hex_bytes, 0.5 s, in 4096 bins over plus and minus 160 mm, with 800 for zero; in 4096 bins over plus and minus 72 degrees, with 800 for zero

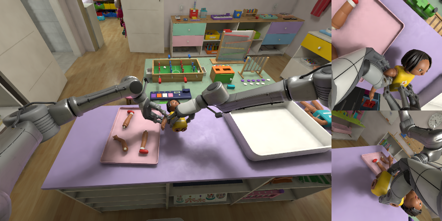R 65 552 441, -25 96 8, -94 -23 -25, 66, tips 12 8 134, 25 90 136, 7 90 135, -11 47 61. L -5 539 470, 89 35 -31, 34 -94 -9, 22, tips 16 -33 133, 26 -72 135, 7 -71 135, -11 -46 60. Base. Head -3 46. Camera 1389, 0 72 69, 100 0 0

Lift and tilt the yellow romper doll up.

80080080080080080081F80D8017FF8008008008008008008008008007FE8047A0800800800A5B7EF8748168007AC7FF8007967FE7FF80F83A800800800800800
